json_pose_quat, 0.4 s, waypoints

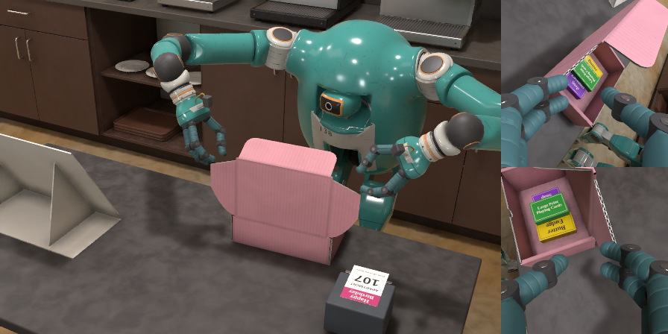R 598 -168 214, 12 59 -80, 98 -21 -1, 32, tips 0 -25 145, 12 24 147, -12 24 147. L 580 203 236, 10 -77 -62, -61 -54 57, 32, tips 0 25 146, 12 -24 146, -12 -24 147. Base. Camera 1756 504 910, -79 -39 -48, -45 89 1
{"right": {"position": [0.598, -0.168, 0.214], "rotation": [0.205, -0.738, -0.595, -0.243], "gripper": 0.032, "thumb": [0.000, -0.025, 0.145], "index": [0.012, 0.024, 0.147], "middle": [-0.012, 0.024, 0.147]}, "left": {"position": [0.580, 0.203, 0.236], "rotation": [0.392, 0.859, -0.273, 0.184], "gripper": 0.032, "thumb": [0.000, 0.025, 0.146], "index": [0.012, -0.024, 0.146], "middle": [-0.012, -0.024, 0.147]}, "base": [0.000, 0.000, 0.000]}

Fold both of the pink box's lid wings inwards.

{"right": {"position": [0.630, -0.171, 0.214], "rotation": [0.211, -0.707, -0.631, -0.240], "thumb": [0.000, -0.024, 0.145]}, "left": {"position": [0.588, 0.211, 0.225], "rotation": [0.268, 0.817, -0.450, 0.242]}}
